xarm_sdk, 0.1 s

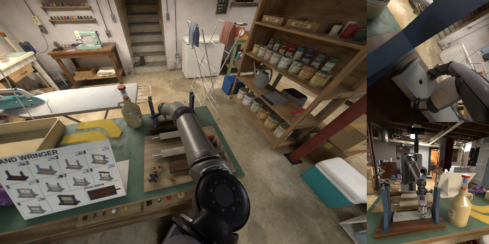R 583 -548 52, -3 -14 -99, 73 -68 7, 50, tips 13 8 105, 19 70 105, 5 70 105, -8 36 47. Base. Head -56 46. Camera 97 -70 684, 39 -58 -72, -83 -56 0
arm.set_servo_cartesian([582.8, -548.4, 52.4, 175.8, 7.0, 46.6])
arm.set_gripper_position(522)
arm.move_thumb(13.1, 7.9, 104.7)
arm.move_index(18.7, 70.0, 105.2)
arm.move_middle(5.4, 70.1, 105.5)
arm.move_ring(-8.4, 35.9, 47.1)
base.move(0.0, 0.0, 0.0)
head.move(-55.8, 45.6)

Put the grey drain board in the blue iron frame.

arm.set_servo_cartesian([582.7, -548.2, 48.9, 176.0, 7.4, 46.5])
arm.set_gripper_position(368)
arm.move_thumb(15.1, 50.9, 90.7)
arm.move_index(17.3, 47.2, 100.5)
arm.move_middle(5.4, 49.0, 99.5)
arm.move_ring(-8.4, 35.9, 47.0)
base.move(0.0, -0.1, 0.0)
